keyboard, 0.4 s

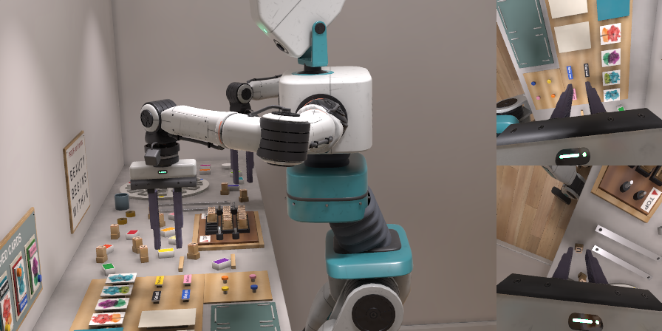R -37 533 2169, 0 100 0, -95 0 -33, 31. L -181 480 1445, 0 100 0, -100 0 -4, 31. Base. Camera 1422, -1 22 98, 100 4 0

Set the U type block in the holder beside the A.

R> d1 f4 w1 e1
